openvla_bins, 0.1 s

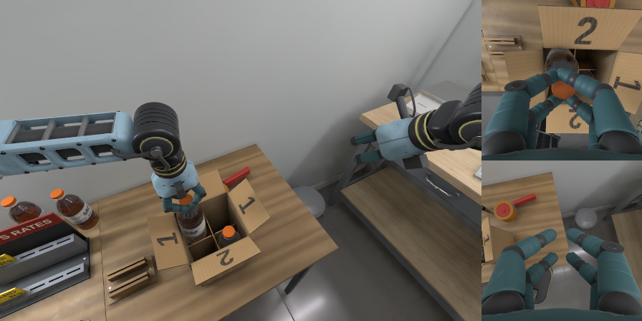R 266 -24 467, -15 13 98, 97 -19 18, 12, tips 18 -14 131, 19 14 131, -19 14 131, -19 -13 131. L -130 93 498, -1 62 79, 89 -35 29, 0, tips 21 1 126, 19 -7 129, -19 -5 129, -19 10 130. Base. Head 0 48. Camera 749, 0 -67 -74

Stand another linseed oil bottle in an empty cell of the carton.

128 128 128 128 128 128 27 128 128 128 128 128 128 128 128 128 128 128 128 128 139 140 128 128 128 0 128 128 128 128 128 128 128 128 128 128 128 128 128 128 128 128 128
